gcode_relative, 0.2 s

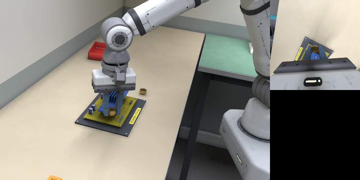R 595 117 80, -1 0 -100, 97 23 -1, 24. Base. Camera 620 831 540, -10 -87 -48, -99 6 9

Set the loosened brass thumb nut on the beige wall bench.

G91 G1 X-4.5 Y20.8 Z-5.6 A0.0 B-0.1 C-22.0 S0.0
